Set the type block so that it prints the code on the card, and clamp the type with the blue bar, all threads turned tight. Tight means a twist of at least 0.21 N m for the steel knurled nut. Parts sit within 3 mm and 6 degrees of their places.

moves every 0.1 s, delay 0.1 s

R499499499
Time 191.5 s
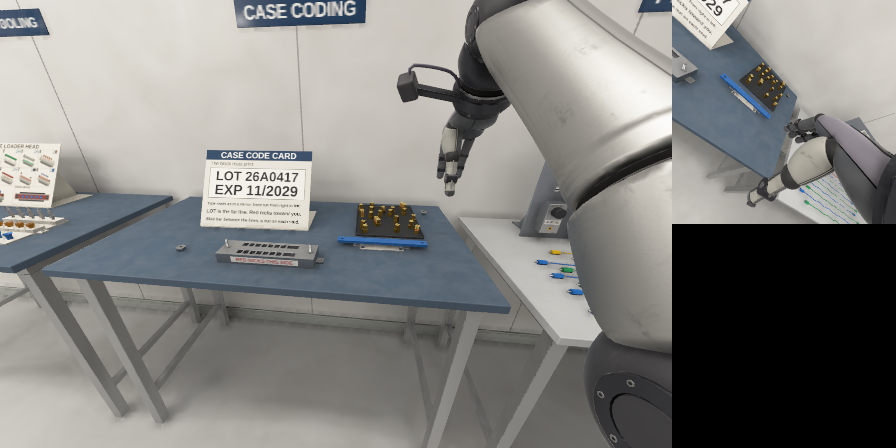C525 R541525343500600500529500596081t513490603i518589604m503590605r489590602e537527262 E517525

R499498499e500499500
R499495500e500496500
R499491500e500491500
R499485500e500485500
R499480500e500480500
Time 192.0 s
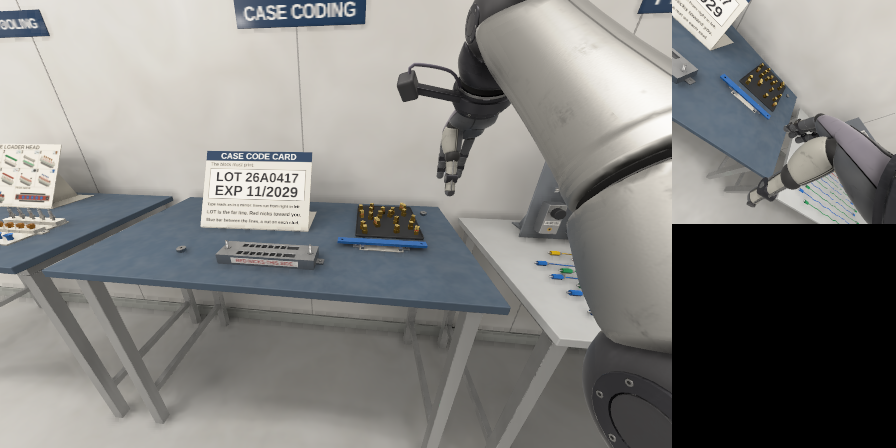C525 R541525343500600500529500596081t513490603i518589604m503590605r489590602e537526262 E517525

R499475500e500477501
R499471500e500479507
R499467500e499488518
R500467500e499488518
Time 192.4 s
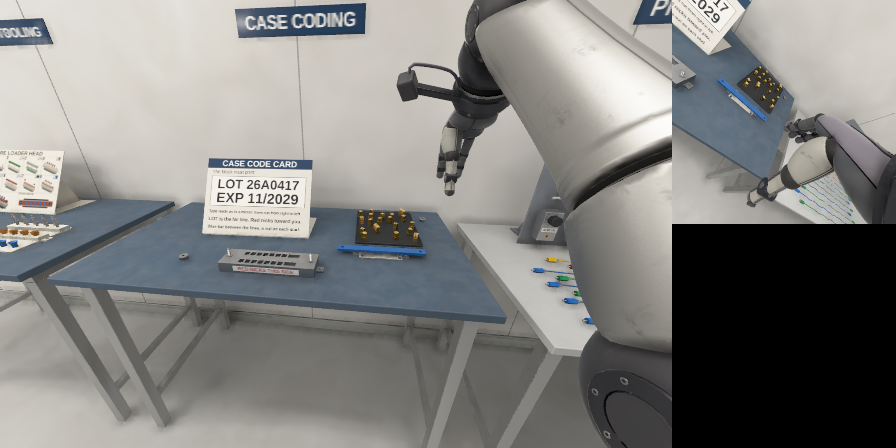C525 R541524343500600500529500596081t513490603i518589604m503590605r489590602e537528265 E517525

R500470500e499481509
R499471499e500475502
R499471499e500472499
R499472499e500471498
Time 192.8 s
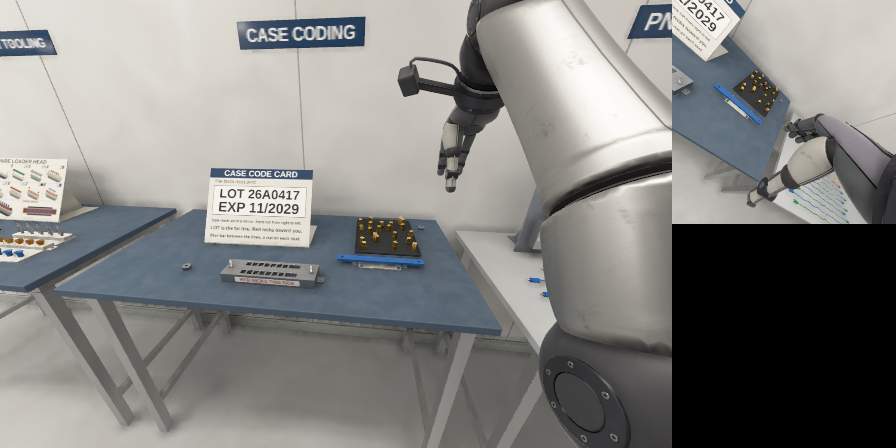C525 R541523343500600500529500596081t513490603i518589604m503590605r489590602e537531267 E517525

R499472500e500473499
R500472500e500473500
R499471500e500473500
R499472500e500473500
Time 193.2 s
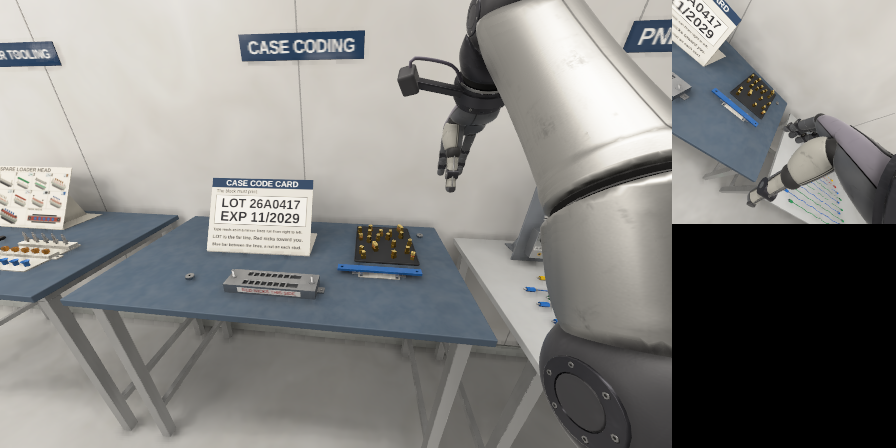C525 R541523343500600500529500596081t513490603i518589604m503590605r489590602e537530267 E517525

R499471499e500473500
R499471499e500473500
R499472500e500472499
R499472500e500471498
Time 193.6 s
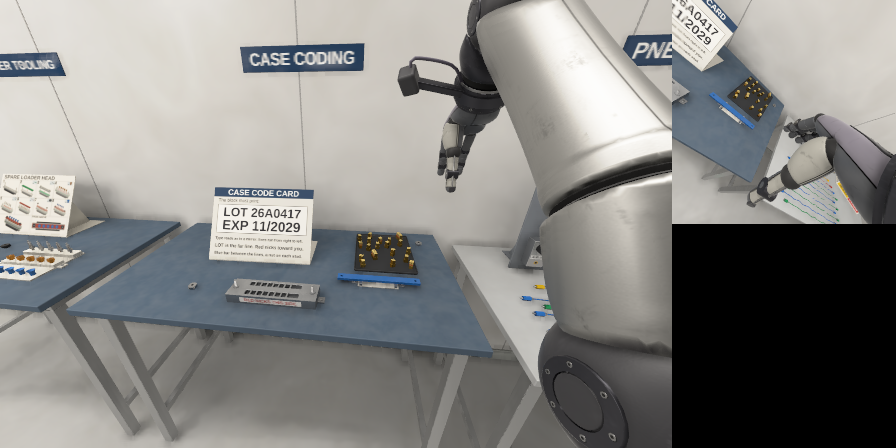C525 R541523343500600500529500596081t513490603i518589604m503590605r489590602e537530267 E517525

R499471500e500473500
R499471499e500472498
R499472499e500473500
R499472500e500473499
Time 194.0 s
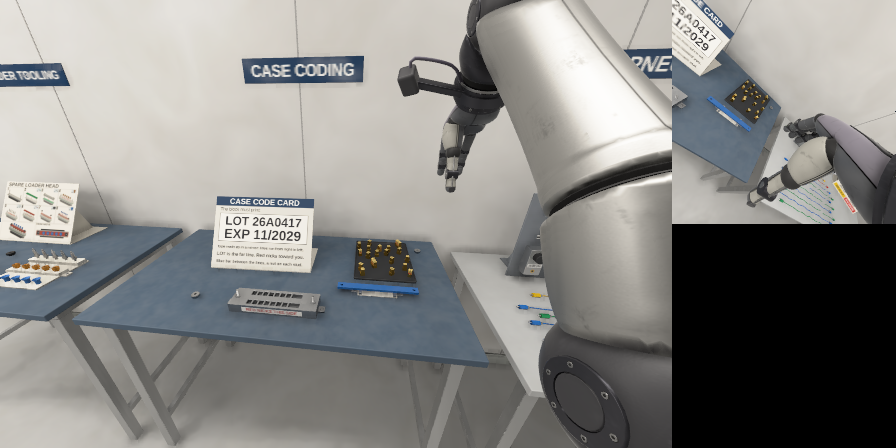C525 R541523343500600500529500596081t513490603i518589604m503590605r489590602e537530267 E517525

R499472500e500474501
R499472500e500472499
R499471499e500473500
R499472499e500470497
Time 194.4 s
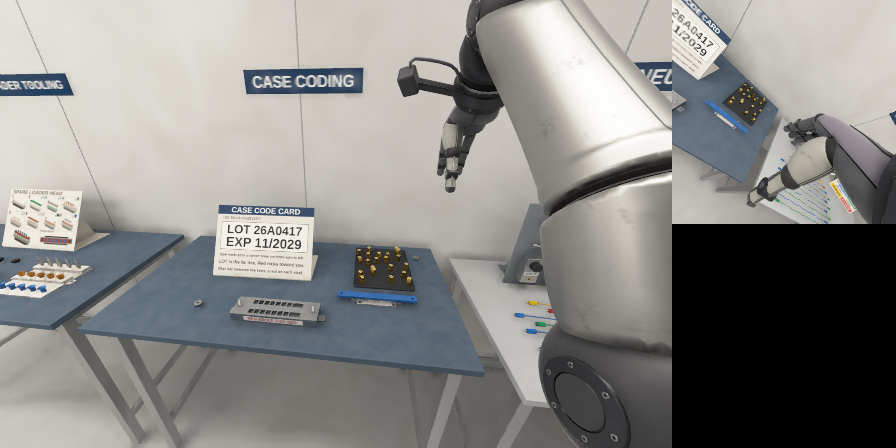C525 R541523343500600500529500596081t513490603i518589604m503590605r489590602e537531267 E517525

R500475499e501463488
R500480500e501459480
R499485499e501469485
R499490499e500483493
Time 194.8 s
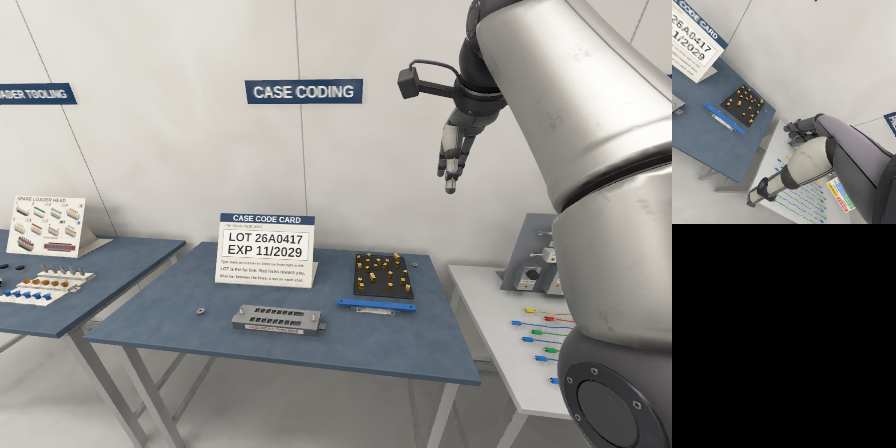C525 R541525343500600500529500596081t513490603i518589604m503590605r489590602e537527262 E517525

Re500495498
R499498500
hold
hold
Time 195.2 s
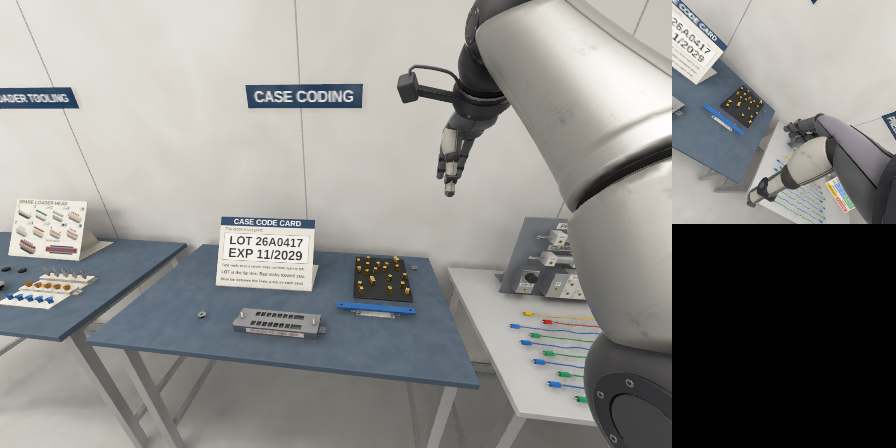C525 R541525343500600500529500596081t513490603i518589604m503590605r489590602e537527262 E517525

B501500501
B506499505
B514498511
B523497518
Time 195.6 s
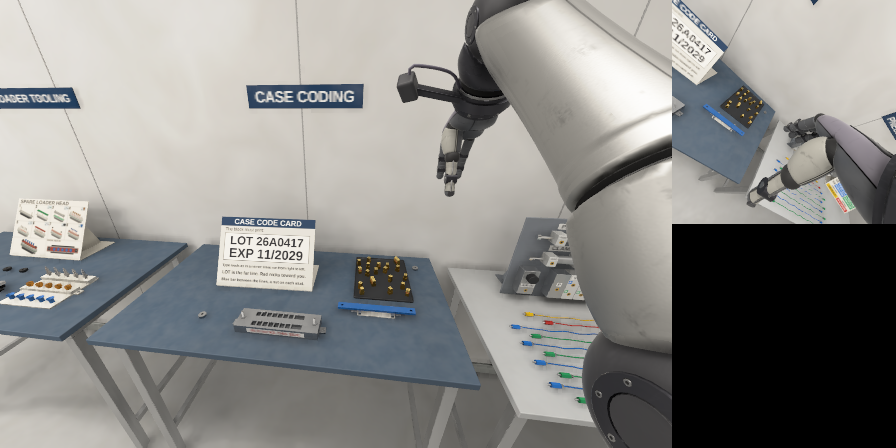C525 R541524343500600500529500596081t513490603i518589604m503590605r489590602e538527263 E517525

B531496524
B538495531
B545495536
B551495541
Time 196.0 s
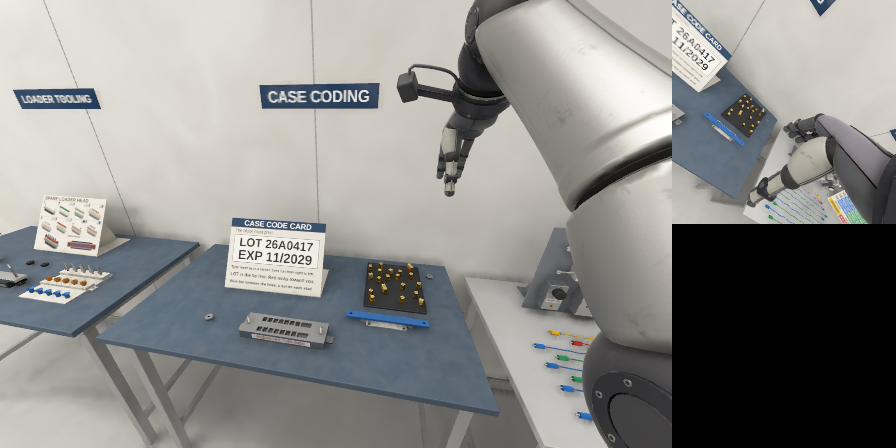C525 R541525343500600500529500596081t513490603i518589604m503590605r489590602e537527263 E517525

B556494545
B561494549
B565494552
B568494554
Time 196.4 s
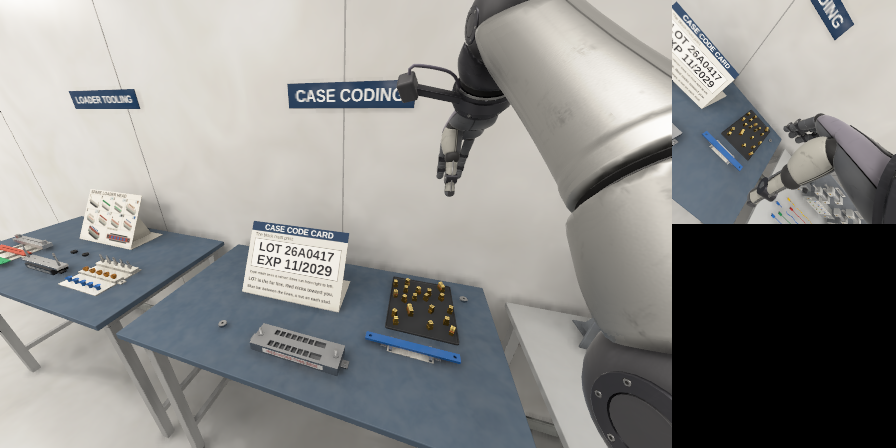C525 R541525343500600500529500596081t513490603i518589604m503590605r489590602e537527267 E517525

B569493555
B570493556
B570494556
B568494555
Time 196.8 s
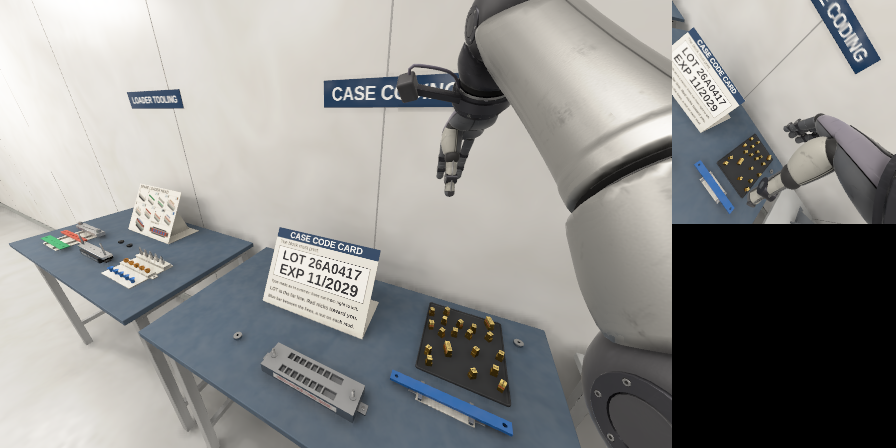C525 R541525343500600500529500596081t513490603i518589604m503590605r489590602e537527266 E517525

B565494553
B562494550
B558494546
B553494542
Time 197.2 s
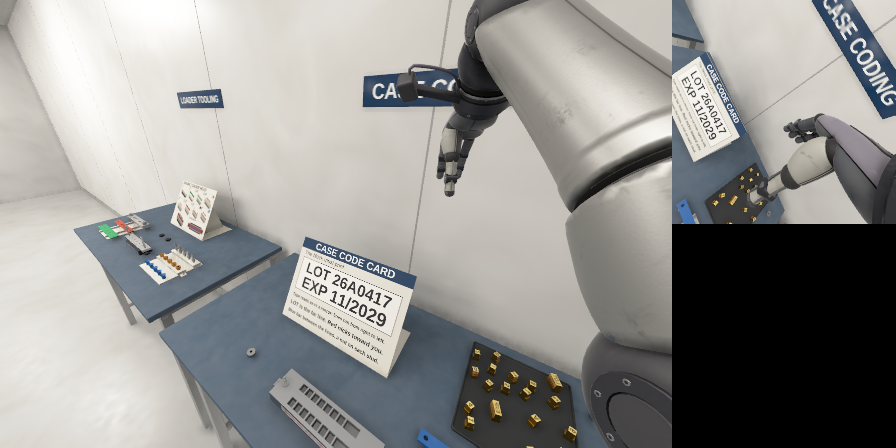C525 R541525343500600500529500596081t513490603i518589604m503590605r489590602e537527265 E517525

B547495538
B540496532
B532496526
B524497520
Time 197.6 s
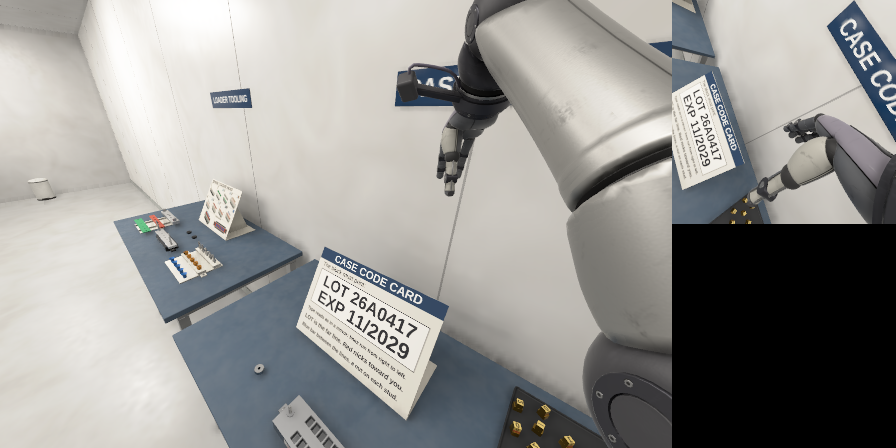C525 R541525343500600500529500596081t513490603i518589604m503590605r489590602e537527260 E517525

B517498514
B509499507
hold
hold
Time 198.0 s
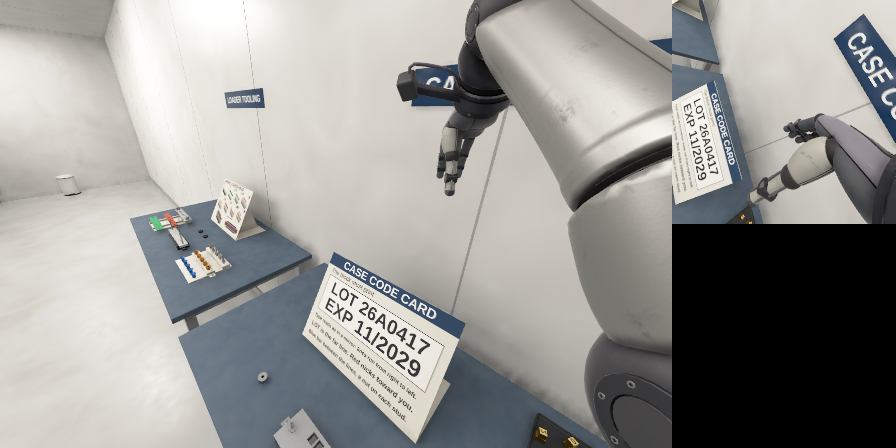C525 R541525343500600500529500596081t513490603i518589604m503590605r489590602e537527261 E517525

hold
hold
hold
hold
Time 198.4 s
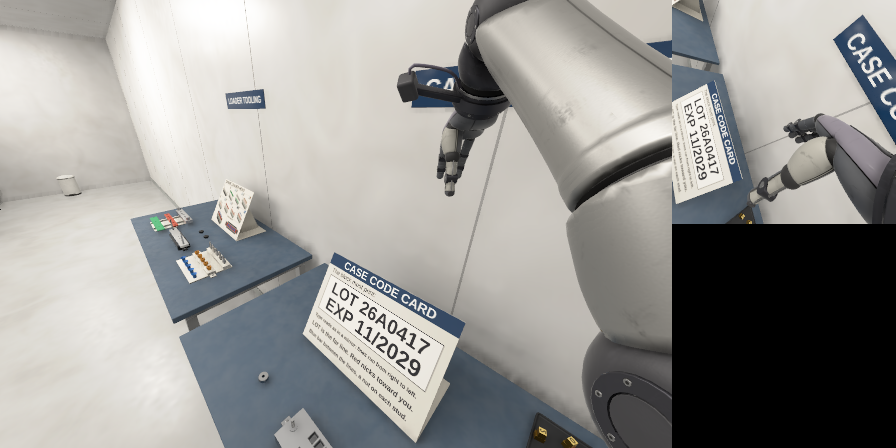C525 R541525343500600500529500596081t513490603i518589604m503590605r489590602e537527262 E517525

hold
hold
E497503
E479517
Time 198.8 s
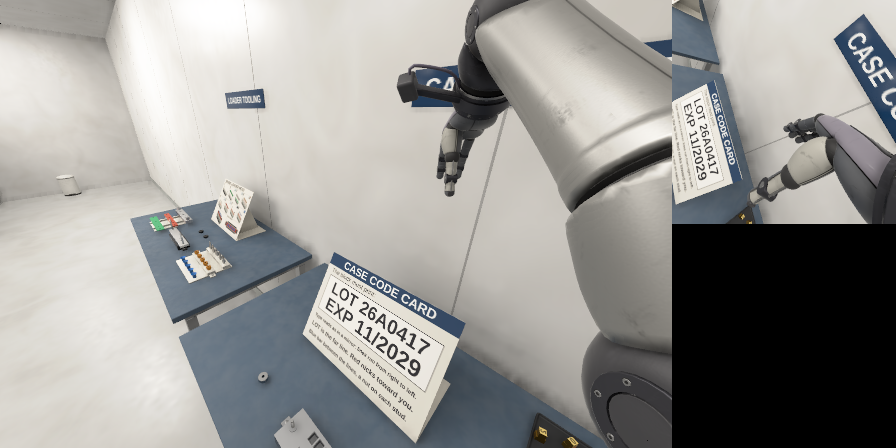C525 R541525343500600500529500596081t513490603i518589604m503590605r489590602e537527262 E517525

E449542
E415570
E390591
E381599
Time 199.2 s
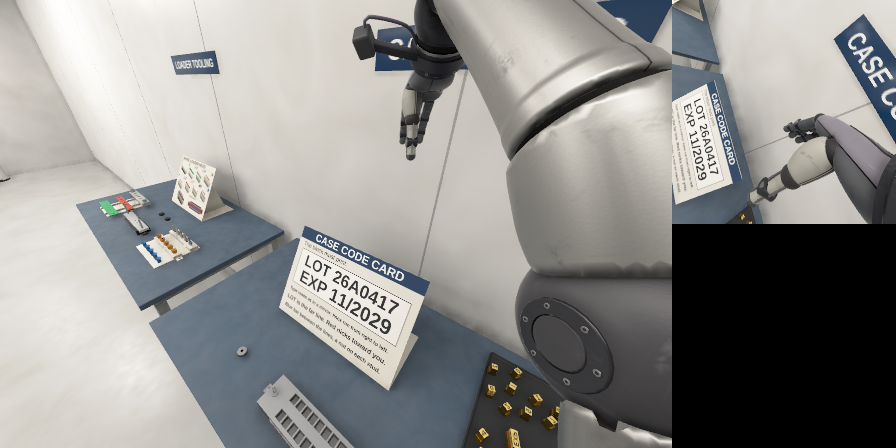C537 R512520351500600500506500600081t513490603i518589604m503590605r489590602e528523271 E503536

E390591
E417568
E453539
hold
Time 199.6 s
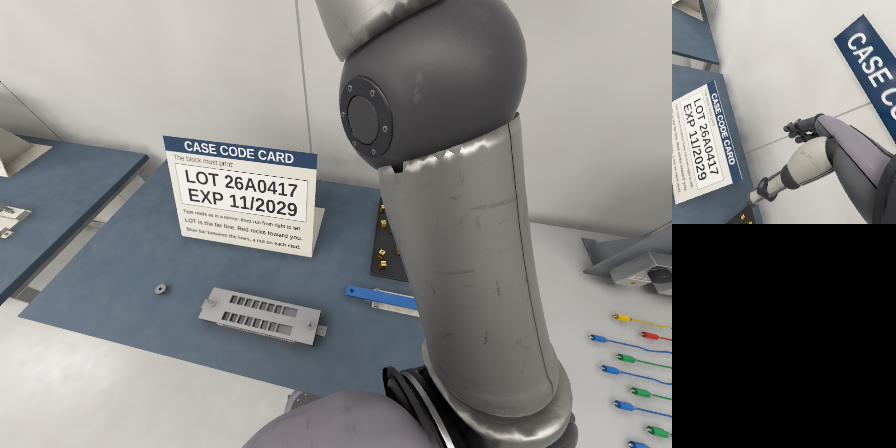C559 R455512349500600500460500592081t513490603i518589604m503590605r489590602e505515285 E477558

hold
hold
hold
hold
hold
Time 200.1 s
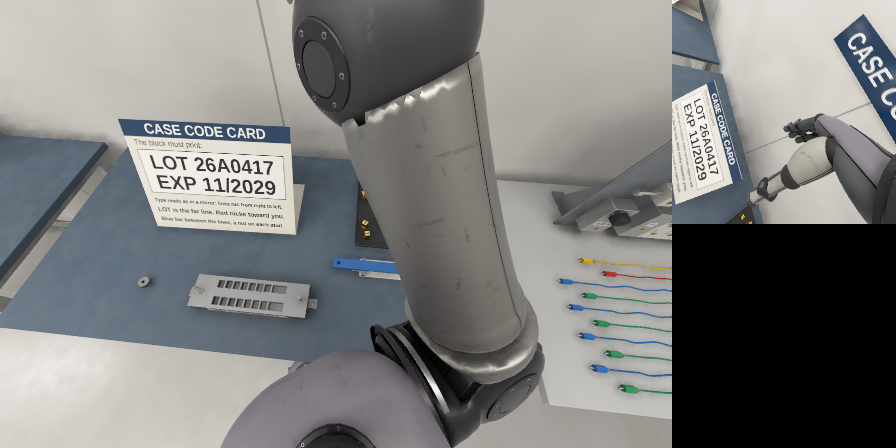C560 R453512349500600500458500591081t513490603i518589604m503589605r489590602e504514286 E475559

hold
Ri499500500m500489500r500496501
Ri497500500m500467492r500476499
Ri496500500m501452473r501449481
Ri496500500m502460461r502450459
Rm502479466r503471459
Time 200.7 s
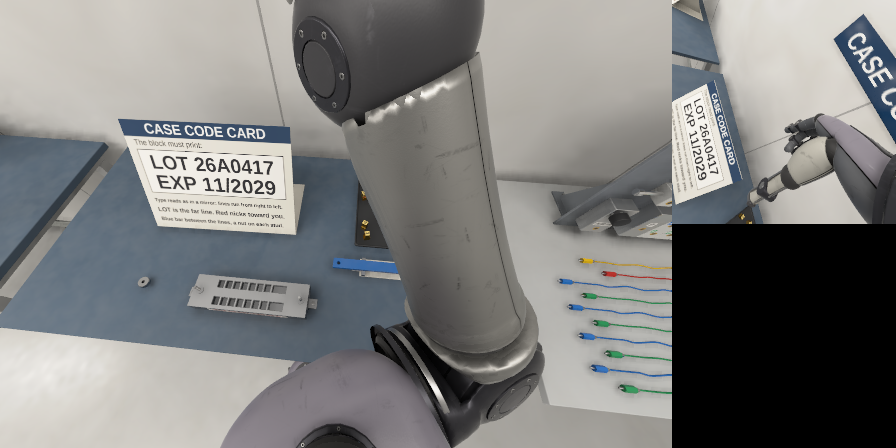C560 R453512349500600500458500591063t513490603i514589604m504542581r490541585e504514286 E475559

Rr502492472
Rm500499493r500499489
Rr500500495
R501502500t500506501i500493501
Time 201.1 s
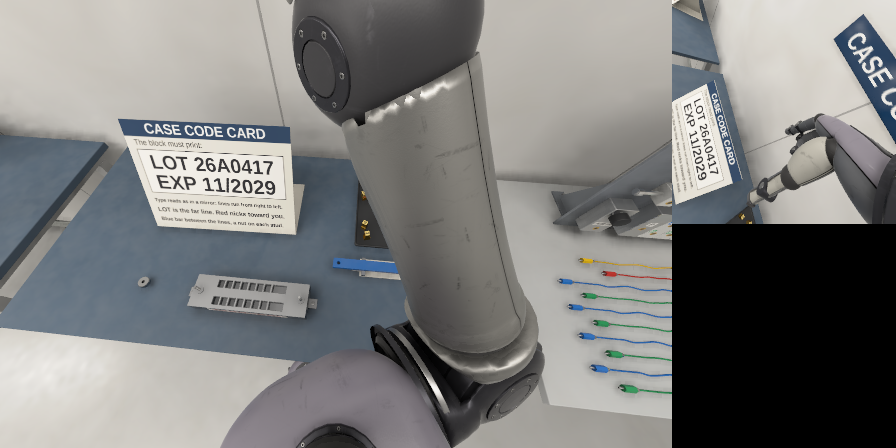C560 R453512349500600500458500591060t513489603i513588604m505536563r492533557e504514286 E475559

R506509501t500512501i500488501
R512518501500502500500t500513501i500488500
R519528502500504500500t500512500i500493499
R525537502500507500500t500512500i500492499
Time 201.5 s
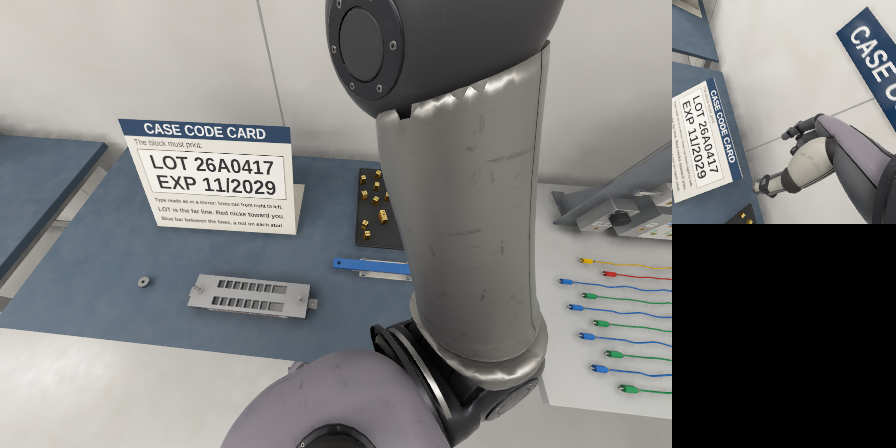C560 R457519350500600500461500592038t513504605i513574605m505537562r492534556e511508280 E475559

R530546504500512500500t500513500i500488500
R533551505500517500500t500512500i500488500
R536554506500521500500t500510500i500488500e520491483
R537555506500525500500t500508500i500495500e527495497
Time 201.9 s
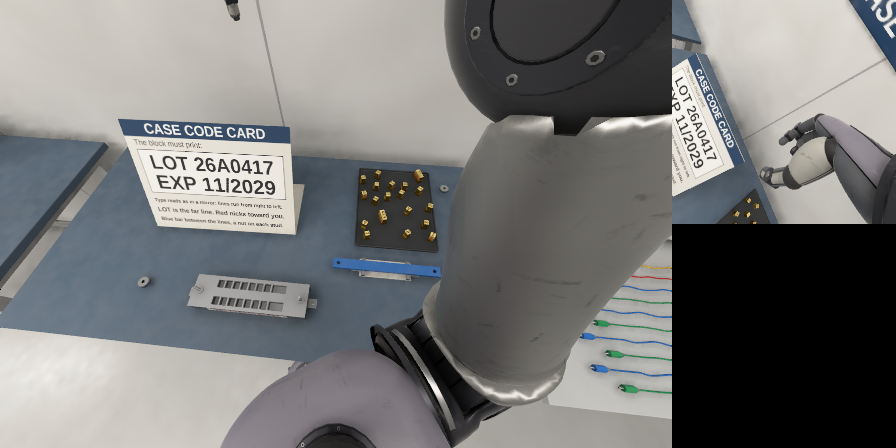C560 R468535352500600500478500598020t513517605i513561605m505536562r492534556e519503271 E475559

R537555506500528500500t500502500i500495500e528498506
R537554507500530499500t500503500e515499506
R536553507500532499500t500505499i500493499r500500499e496500501
R535553507500535499500t500501500i500498500e480502498
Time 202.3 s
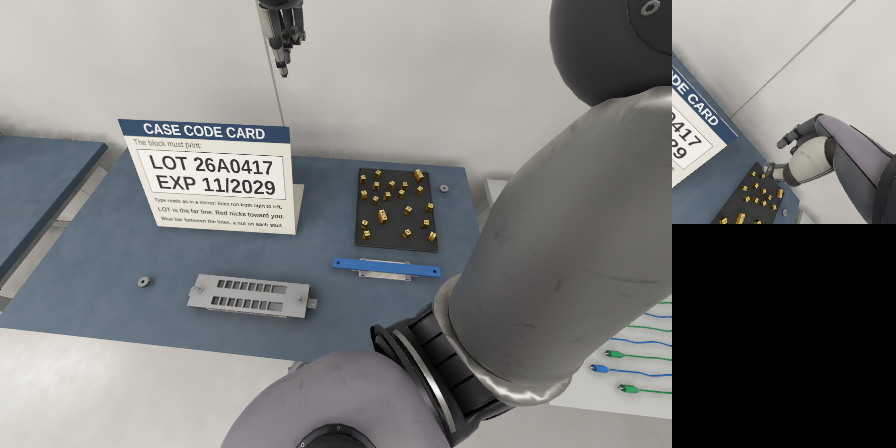C560 R482557355500600499519501598010t513523604i513555605m505536562r492534556e524503272 E475559

R535554506500537500500t500507498i500493498e470505500
R536554506500539500500t499500500i500502500e466509506
R537553507500540500500e465513512
R537553507501542499500t500498501e465517520
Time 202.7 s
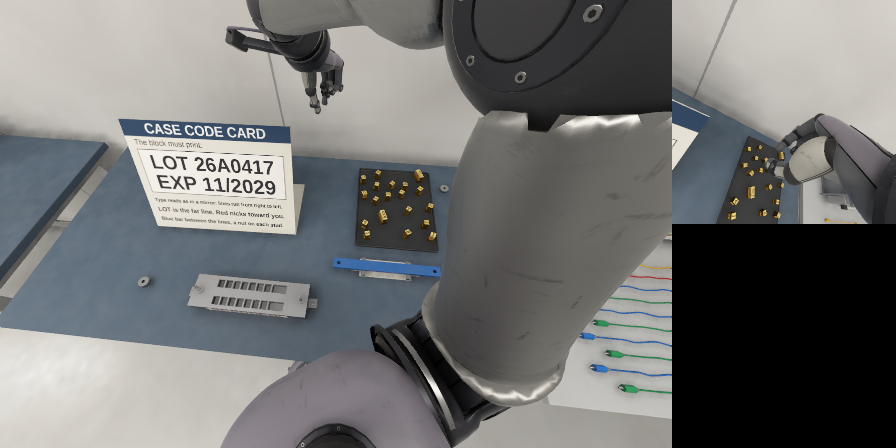C560 R494574357499600499557501582009t512524604i513554605m505536562r492534555e514505274 E475559

R537553507501542499500
R536554506500543499500
R536554506500543499500
R535554506500544499500
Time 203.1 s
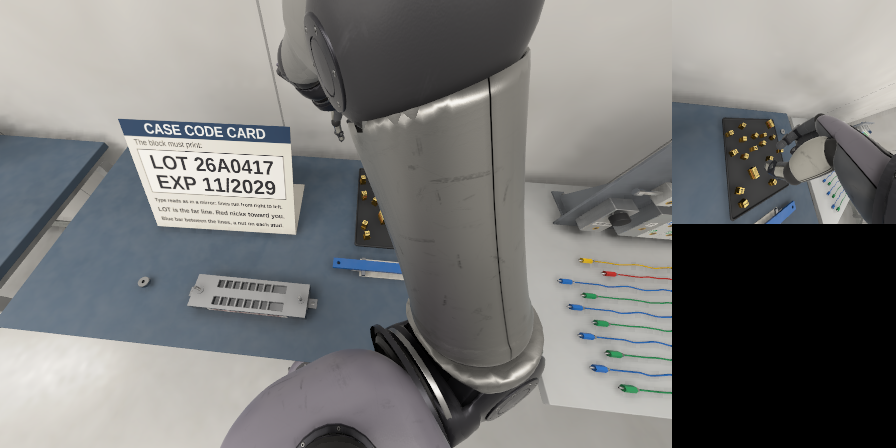C560 R507593360499600499591501542010t513523605i513556605m505537562r492534555e504514285 E475559

R534554506500544499500
R533554506500543500500
R532555506501542500500e507543547
R531554505501541499500
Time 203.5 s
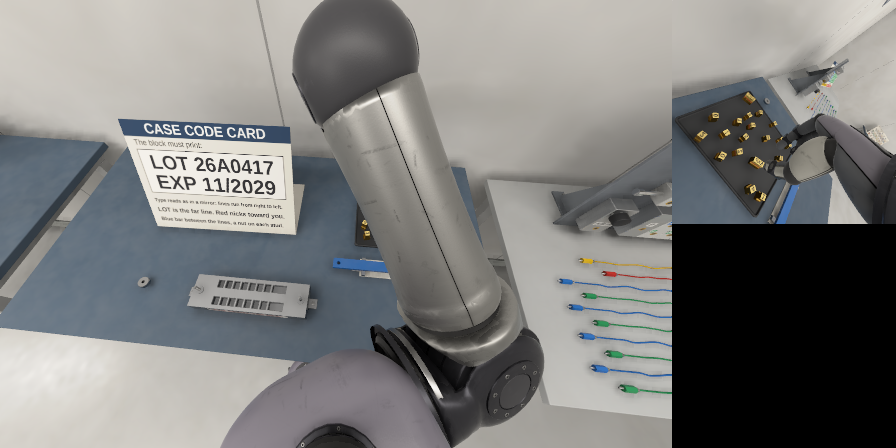C560 R521616363499600500599500483010t513523605i513556605m505537562r492534555e502528301 E475559

R528552504500537499500
R524549503500532500500
R518545502500525500500
R513539501501519500500
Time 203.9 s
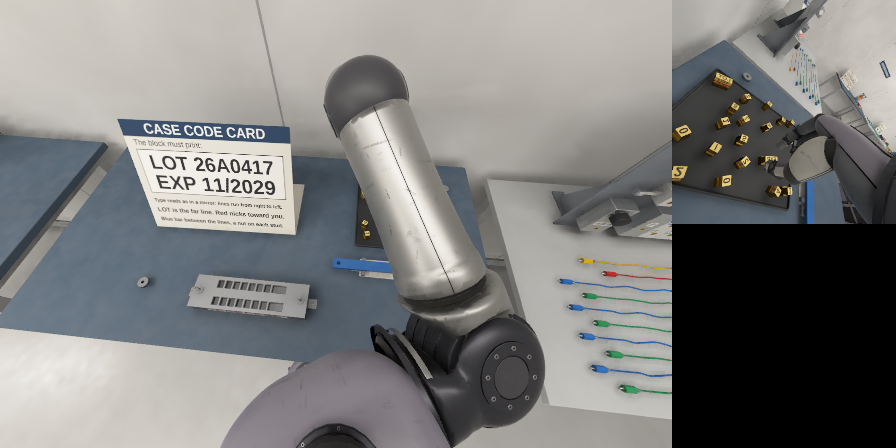C560 R528631364500600499587500450010t513523605i513556605m505537562r492534555e507544314 E475559

R508532500501512500500
R505524499501507500500
R501516499
R500509499500501500500
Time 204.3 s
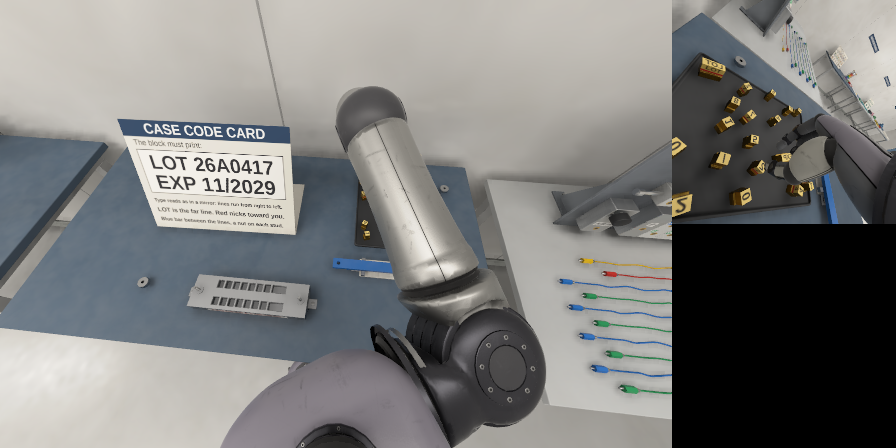C560 R531642364500600500580500440010t513523605i513556605m505537562r492534555e509553317 E475559

hold
hold
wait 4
R499498498
hold
